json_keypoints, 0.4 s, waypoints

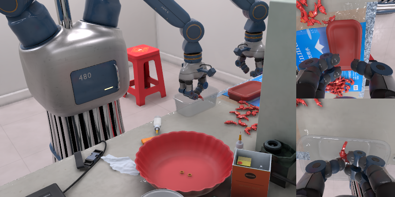R 437 239 58, 6 -1 -100, 2 -100 1, 0, tips 0 -12 108, 16 11 112, -15 8 110. L 490 472 90, 1 0 -100, -100 -1 -1, 18, tips 0 21 108, 15 -19 109, -15 -19 109. Camera 1147 -444 519, -74 51 -43, 59 80 -7
{"right": {"points": [428.8, 240.1, 177.4, 436.4, 248.7, 57.6, 436.7, 228.7, 57.8], "thumb": [0.0, -12.4, 107.8], "index": [15.9, 11.3, 111.6], "middle": [-14.9, 8.2, 109.8]}, "left": {"points": [489.3, 471.7, 209.5, 471.1, 471.5, 89.4, 508.9, 472.0, 89.6], "thumb": [0.0, 21.1, 108.1], "index": [15.3, -19.4, 108.9], "middle": [-15.4, -19.1, 109.2]}}

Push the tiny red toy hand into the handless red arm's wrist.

{"right": {"points": [399.1, 244.3, 197.3, 437.4, 245.0, 83.2, 437.5, 225.0, 84.8], "thumb": [0.0, -10.1, 106.4], "index": [14.0, 6.9, 108.7], "middle": [-14.9, 8.0, 109.6]}, "left": {"points": [489.1, 471.9, 209.6, 470.8, 471.7, 89.5, 508.8, 472.1, 89.7], "thumb": [0.0, 21.3, 108.1], "index": [15.3, -19.7, 108.9]}}
